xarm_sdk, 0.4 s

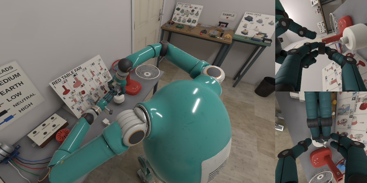R 398 157 203, 29 18 -94, 85 40 34, 46, tips 0 -32 146, 12 31 147, -12 31 147. L 404 171 177, 46 -89 0, 31 16 -94, 10, tips 0 15 145, 12 -12 146, -12 -13 146. Base. Camera -169 351 796, 59 -38 -71, -52 -86 2
right.set_servo_cartesian([397.9, 157.4, 203.1, 160.0, -2.1, 116.2])
right.set_gripper_position(308)
right.move_thumb(0.0, -32.1, 145.7)
right.move_index(11.5, 30.7, 146.9)
right.move_middle(-11.5, 30.7, 146.9)
left.set_servo_cartesian([403.6, 171.1, 177.5, -90.2, 20.4, -152.7])
left.set_gripper_position(70)
left.move_thumb(0.0, 14.9, 145.0)
left.move_index(11.5, -12.5, 146.3)
left.move_middle(-11.5, -12.6, 146.3)
base.move(0.0, 0.0, 0.0)

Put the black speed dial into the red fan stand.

right.set_servo_cartesian([402.4, 160.2, 188.3, 159.9, -2.2, 116.3])
right.set_gripper_position(310)
right.move_thumb(0.0, -32.1, 146.0)
right.move_index(11.5, 31.0, 146.9)
right.move_middle(-11.5, 31.0, 146.9)
left.set_servo_cartesian([403.6, 171.4, 177.5, -90.2, 20.4, -152.7])
left.set_gripper_position(0)
left.move_thumb(0.0, -3.5, 136.7)
left.move_index(11.5, 1.6, 140.3)
left.move_middle(-11.5, 0.4, 141.2)
base.move(0.0, 0.1, 0.0)
